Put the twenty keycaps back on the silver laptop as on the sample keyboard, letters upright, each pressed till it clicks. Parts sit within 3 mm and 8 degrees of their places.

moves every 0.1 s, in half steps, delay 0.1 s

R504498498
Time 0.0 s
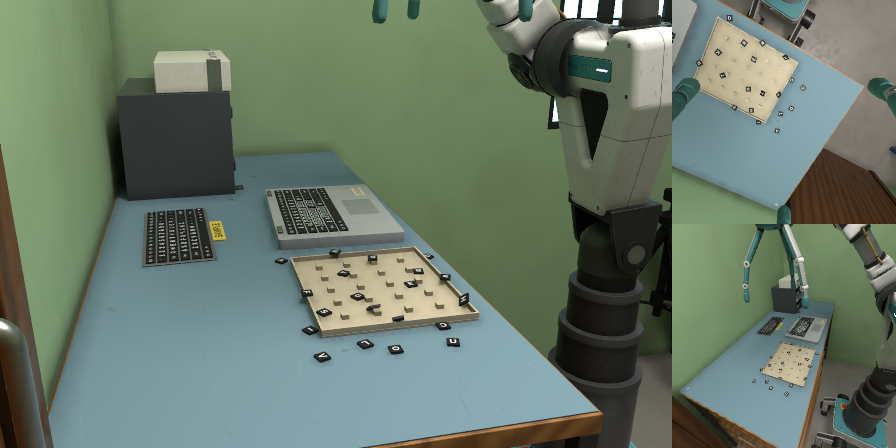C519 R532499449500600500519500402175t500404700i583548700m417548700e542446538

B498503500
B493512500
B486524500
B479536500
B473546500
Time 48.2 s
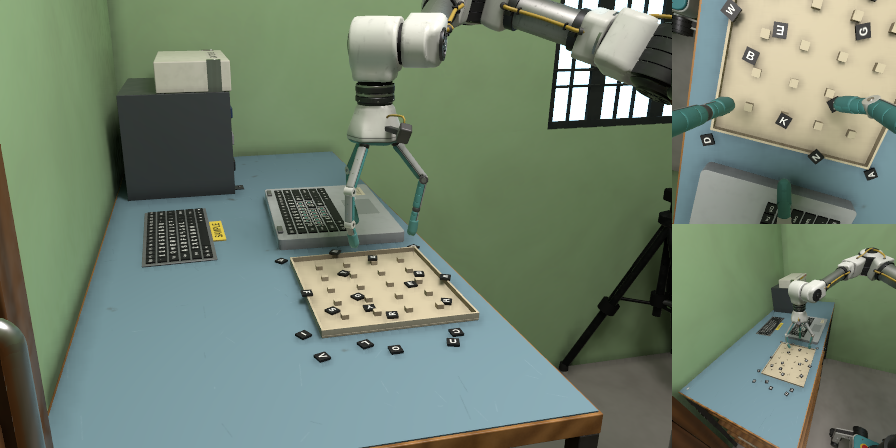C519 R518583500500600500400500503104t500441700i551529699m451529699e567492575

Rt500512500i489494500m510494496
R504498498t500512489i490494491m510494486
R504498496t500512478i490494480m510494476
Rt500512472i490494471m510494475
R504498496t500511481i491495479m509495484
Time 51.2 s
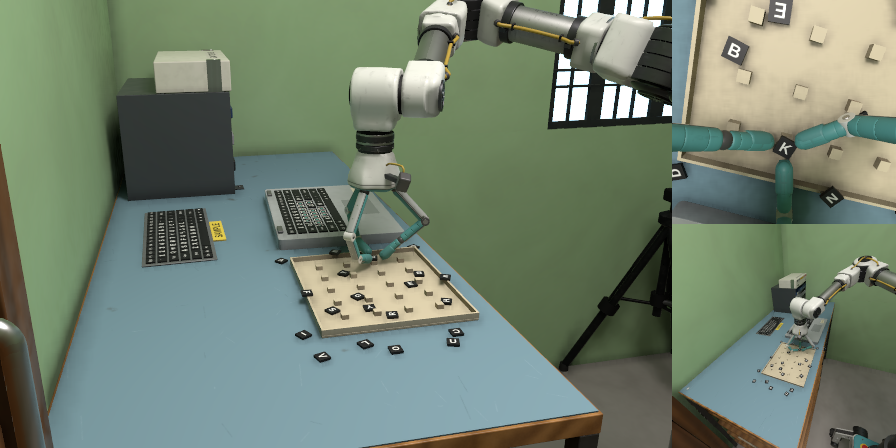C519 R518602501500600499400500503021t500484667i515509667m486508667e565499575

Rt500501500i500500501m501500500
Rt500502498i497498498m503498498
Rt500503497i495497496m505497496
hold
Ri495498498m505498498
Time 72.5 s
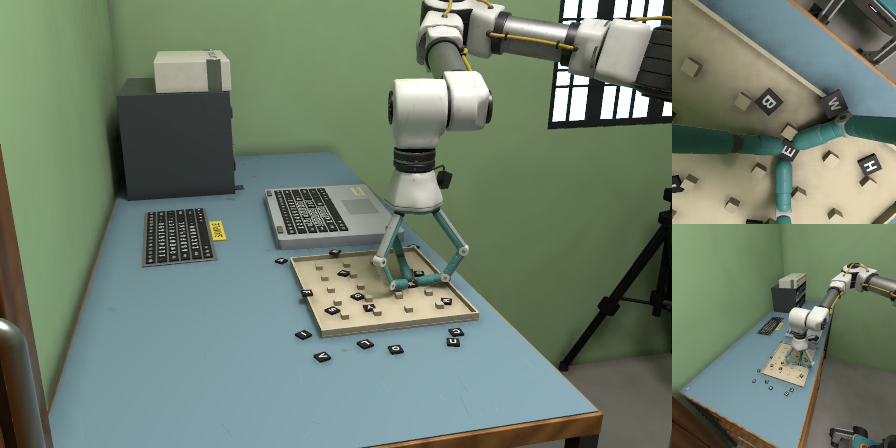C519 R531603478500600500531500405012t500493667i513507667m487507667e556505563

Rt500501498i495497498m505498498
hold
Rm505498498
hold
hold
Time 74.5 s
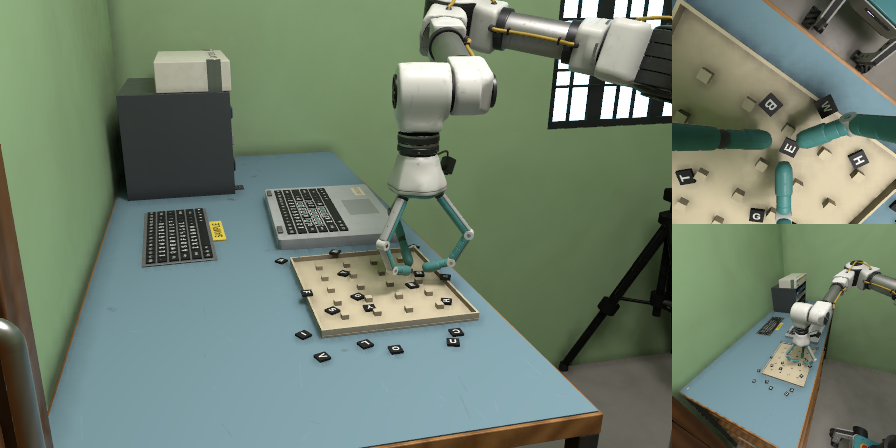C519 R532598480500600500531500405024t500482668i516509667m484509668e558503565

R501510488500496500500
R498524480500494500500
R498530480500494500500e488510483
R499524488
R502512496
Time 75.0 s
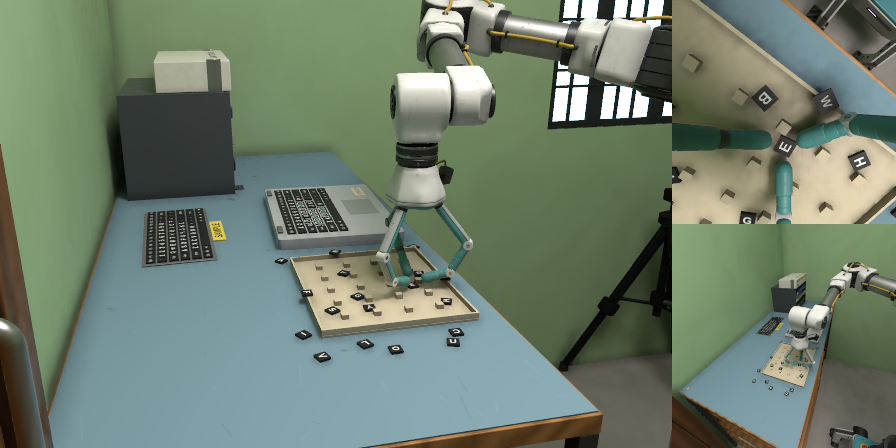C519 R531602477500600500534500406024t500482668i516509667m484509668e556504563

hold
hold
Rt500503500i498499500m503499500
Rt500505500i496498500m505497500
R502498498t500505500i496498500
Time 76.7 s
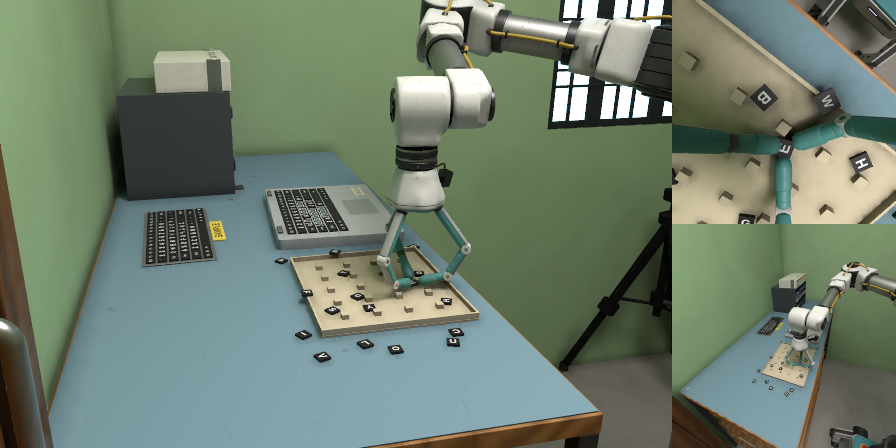C519 R531602477500600500534500406013t500490666i513507668m488506668e556504562

R448460587500456500500
R432466611500444500500e547498570
R425478625502436500500
R424488630502434502500
R424496630502432502500
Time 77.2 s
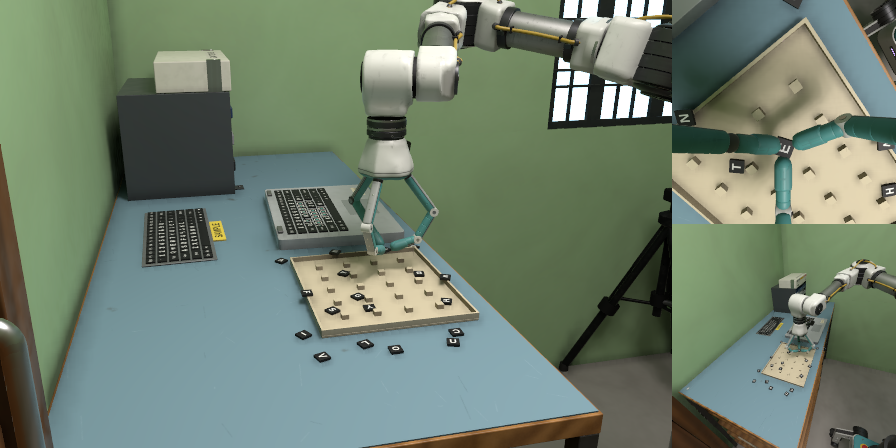C519 R520594495500600499562499421013t500490666i513507668m488506668e564503575

R422498630500432502500
R422498630502432500500e529514535
R422496630502432500500e523512526
R422496628502432502500e516506517
R425498625500434502500
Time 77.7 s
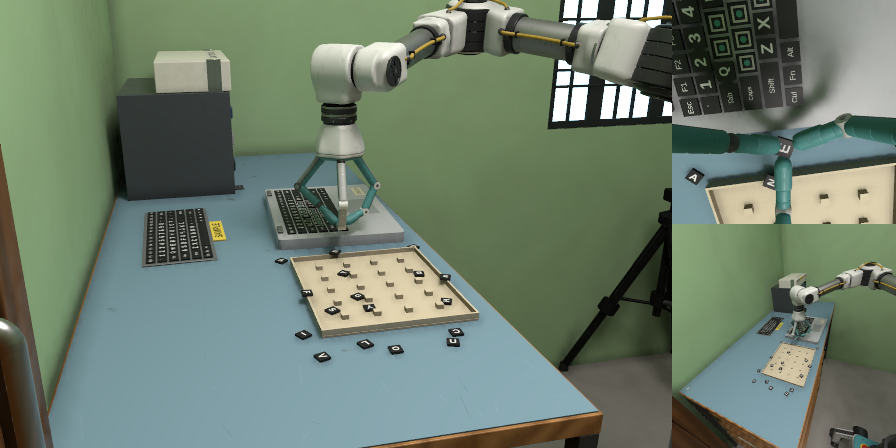C519 R503594524501600499592499461013t500490666i513507668m488506668e571507584

R439506604500446502500
R457516578502458502500
R476514542502476502500
R490506517
hold
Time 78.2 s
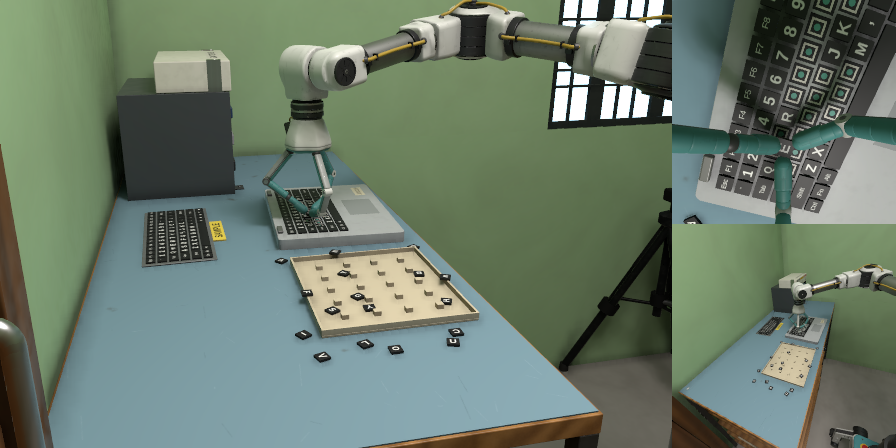C519 R490597545501600500600499497013t500490666i513507668m488506668e572509585

hold
hold
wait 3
R504496498
hold
hold
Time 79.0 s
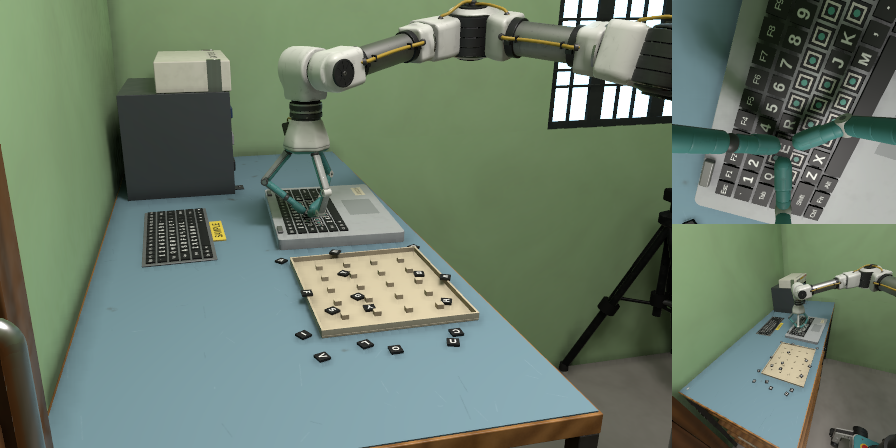C519 R490597545500600500600500498013t500490666i513507668m488506668e572509585

R502502496500498500500
R500508496500496500500
R500512496
R502510498t500502500i496498498m505498498
Rt500501500i498499499m502499499
Rt500499500i501500500m499500500
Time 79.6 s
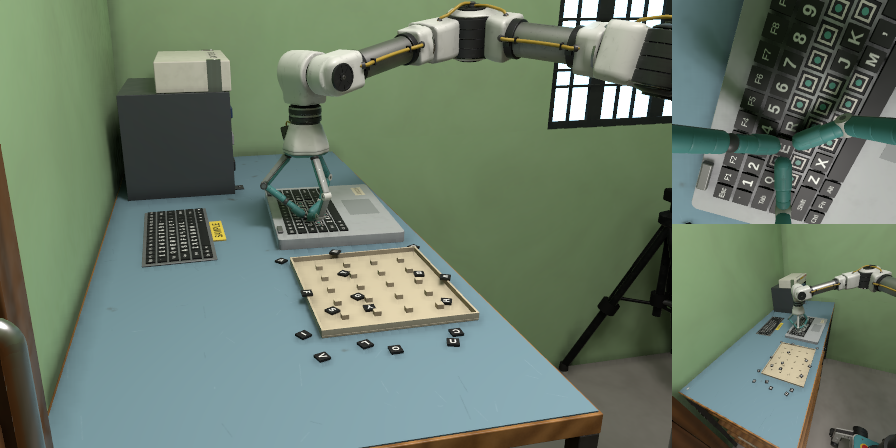C519 R489599545500600500600500500013t500490667i513507668m488506668e571510585

Rt500498499i501501500m499501500
Rt500498500i502501500m498502500
Rt500495500i502502500m497502500
Rt500496501i500501500m498501500
Rt500497501
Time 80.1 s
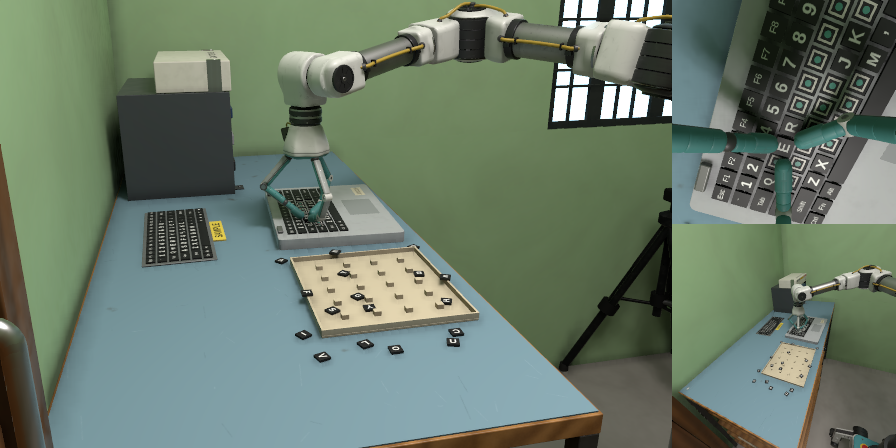C519 R489599545500600500600500500019t500486667i515508668m486508668e572510585

R502496498
R502490498
R502484498t500499500
hold
R504490500
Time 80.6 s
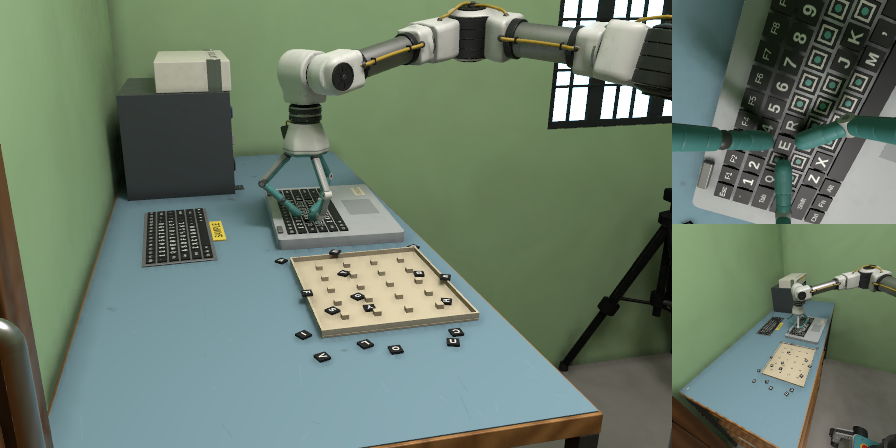C519 R489598545500600500600500500021t500483667i515509668m485508668e572510585

hold
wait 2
R502498500t500503500i498498500m503499500
R502500500t500505500i496497500m505498500
R502502500498500500500t500505500i496497500m505498500
R502502500t500505500i495497500m505497500
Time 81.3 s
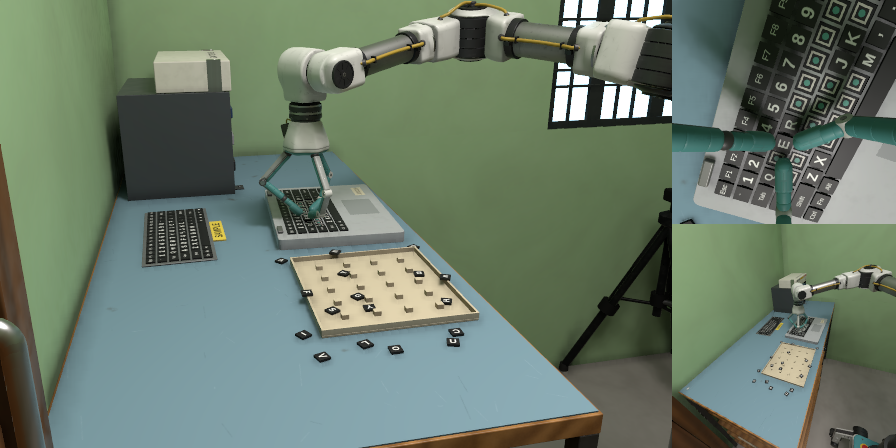C519 R489597545500600500600500500016t500486667i512507668m488507668e572510585

R502506500t500505500i495498500m505497500
R502508500t500505500i495498500m505497500
R502512498t500505500i496497500m505497499
R504514498500504500500t500505501i496497500
R506520499t500502499i497498498m503498498
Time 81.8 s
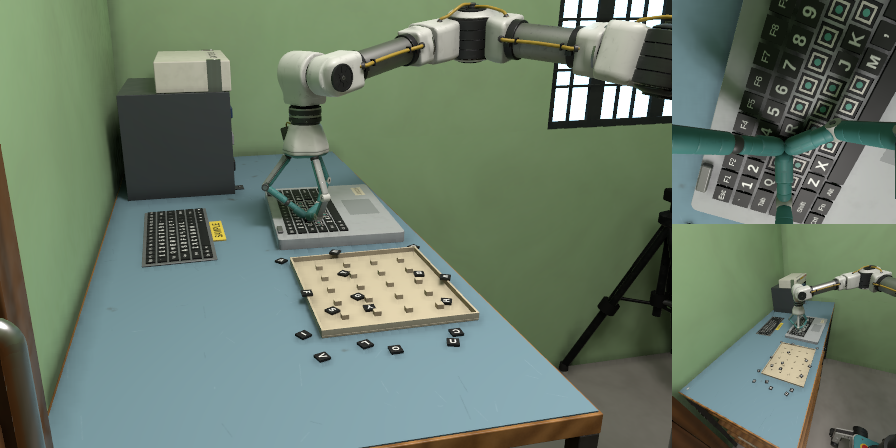C519 R489599545500600499600500500000t500494667i506504668m495503668e572510585

R506524499502506500500t500504497i494496496m506496496
R506524499
Rt500503499
R506522499500500498500t500503500
R506520499
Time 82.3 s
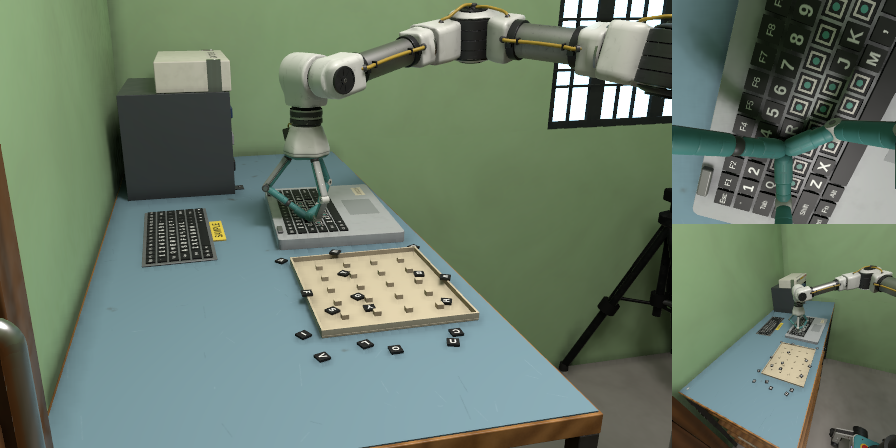C519 R489600545499600500600501497000t500495665i506503666m495502666e572511585

Ri494497499m506497499
R506516499
R506498499e500494500
R508478495e500488500
R513464471500498498500t500499500i498499499m502500499e498484496
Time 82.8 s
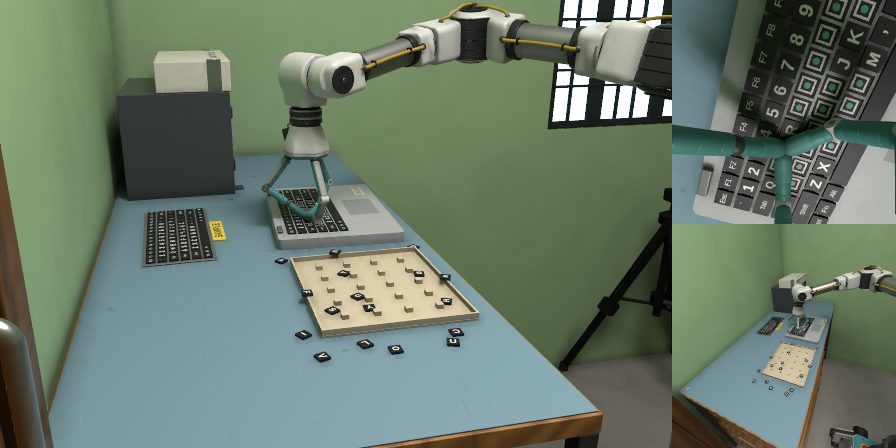C519 R489599545500600499600500497000t500495666i505503667m495502667e572511585

R520456438500496500500t500492500i505503499m495504499e493484491
R531464399500494500500t500488501i510506500m490506500e482482478
R536482372502492500500t500490501m490506501e473484466
R541494358500490500500e462488455
R541498354500490500500i502501500e459488450
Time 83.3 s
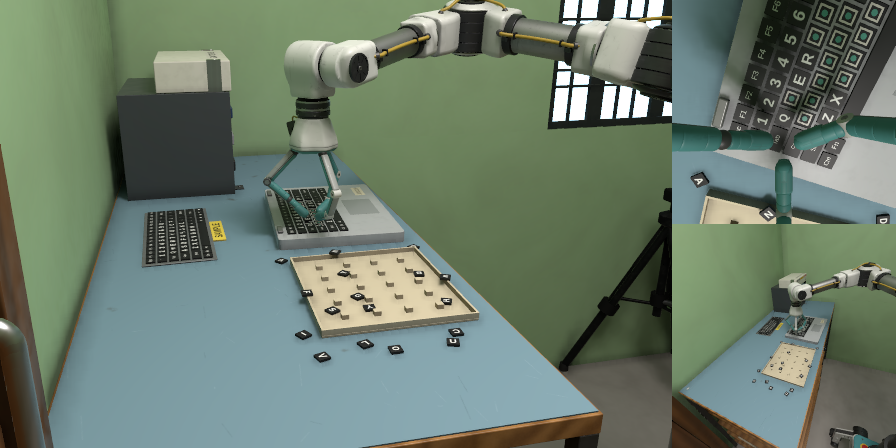C519 R494594529500600500600500500022t500482667i515509667m485509668e569507582

R543498355500490500500
R541496354500490500500
R543498353500490500500
R543498353498490500500e455490426
R541498356498492500500
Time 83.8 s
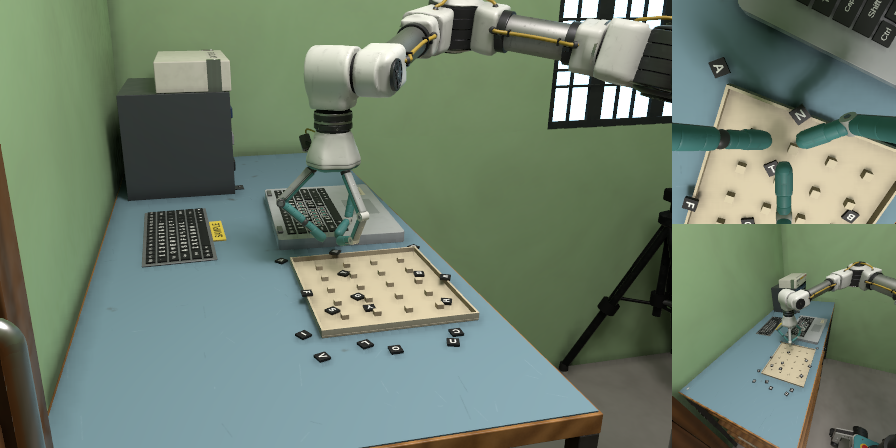C519 R502593500500600500600500507024t500482667i516509667m484509668e560505570

R541498356498492500500
R541498356500490500500e457496404
R541498356500490500500e460498399
R541498356500490500500e464498391
R543496353498490500500e470500390
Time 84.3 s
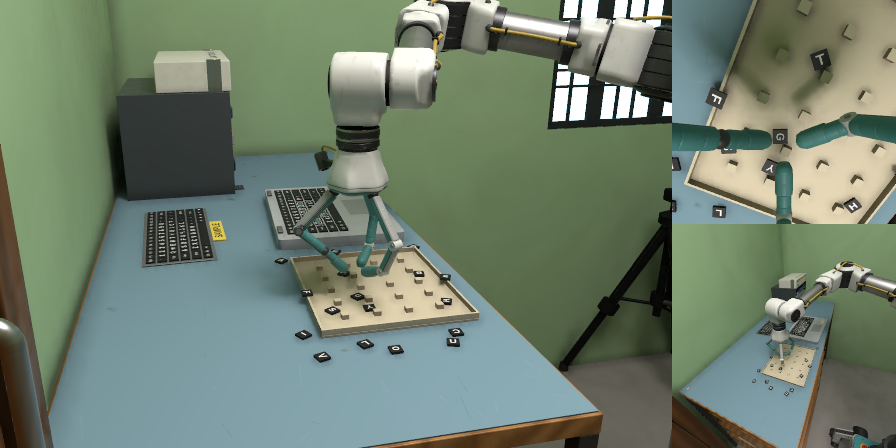C519 R511594466500600500599500515024t500482667i516509667m484509668e550502549

R543498353498490500500e475500388
R541502360498490500500e479508385
R533518384e485516401
R526534413500494500500
R515530450
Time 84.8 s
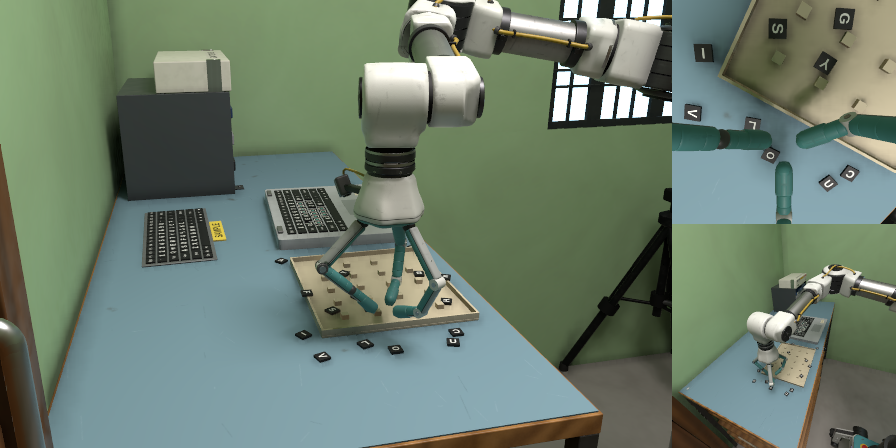C519 R518594439500600500598500521024t500482667i516509667m484509668e545502525

hold
R504504496
hold
hold
hold
